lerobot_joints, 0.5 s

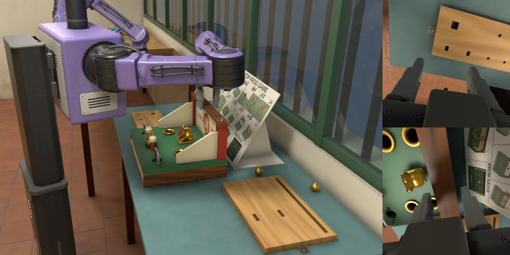R joints 93 43 88 112 -53 -108 29, 447 -117 204, 0 0 -100, 97 -26 0, 46. L joints 165 49 -6 123 -47 -60 31, 401 370 171, 0 0 -100, -20 -98 0, 69. Torso joints 788. Base. Camera -256 -1202 653, 47 80 -38, 86 -50 0
{"right_j1.pos": 93.4, "right_j2.pos": 42.7, "right_j3.pos": 87.9, "right_j4.pos": 112.4, "right_j5.pos": -53.0, "right_j6.pos": -108.1, "right_j7.pos": 29.1, "right_grip.pos": 49, "left_j1.pos": 165.1, "left_j2.pos": 49.3, "left_j3.pos": -5.9, "left_j4.pos": 122.6, "left_j5.pos": -47.1, "left_j6.pos": -60.4, "left_j7.pos": 31.4, "left_grip.pos": 73, "t1.pos": 787.9, "forward.pos": 0.0, "left.pos": 0.0, "turn_left.pos": 0.0}

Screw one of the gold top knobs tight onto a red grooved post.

{"right_j1.pos": 95.6, "right_j2.pos": 43.0, "right_j3.pos": 88.1, "right_j4.pos": 112.5, "right_j5.pos": -50.2, "right_j6.pos": -109.4, "right_j7.pos": 29.0, "right_grip.pos": 49, "left_j1.pos": 165.2, "left_j2.pos": 49.3, "left_j3.pos": -6.0, "left_j4.pos": 122.7, "left_j5.pos": -47.1, "left_j6.pos": -60.4, "left_j7.pos": 31.4, "left_grip.pos": 73, "t1.pos": 787.9, "forward.pos": -0.1, "left.pos": 0.0, "turn_left.pos": 0.0}
